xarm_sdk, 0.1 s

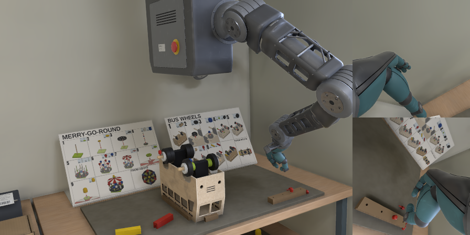R 299 -100 121, 37 -6 -93, 16 99 1, 10, tips 17 29 106, 18 65 108, 7 43 74, -10 40 66. L 495 190 552, 0 0 -100, -100 0 0, 96, tips 15 12 123, 21 -106 124, 4 -106 125, -13 -107 122. Base. Camera -603 -1075 589, 43 88 -19, 89 -45 -6
right.set_servo_cartesian([299.1, -100.1, 120.5, 179.7, 21.9, 170.6])
right.set_gripper_position(87)
right.move_thumb(17.5, 29.2, 106.5)
right.move_index(17.7, 64.8, 107.9)
right.move_middle(6.6, 43.4, 73.6)
right.move_ring(-9.9, 40.2, 66.1)
left.set_servo_cartesian([495.3, 189.8, 552.0, 180.0, 0.0, -90.0])
left.set_gripper_position(850)
left.move_thumb(15.1, 12.0, 123.1)
left.move_index(21.1, -105.7, 124.2)
left.move_middle(4.0, -106.2, 125.3)
left.move_ring(-12.5, -106.9, 121.5)
base.move(0.0, 0.0, 0.0)

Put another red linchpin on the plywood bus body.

right.set_servo_cartesian([328.3, -115.8, 80.7, 180.0, 16.9, 169.9])
right.move_thumb(17.6, 28.9, 106.7)
right.move_index(17.5, 64.8, 108.0)
right.move_middle(6.6, 43.2, 73.2)
right.move_ring(-9.9, 40.2, 66.2)
left.set_servo_cartesian([495.5, 189.6, 552.0, 180.0, 0.0, -90.0])
base.move(-0.2, 0.0, 0.0)
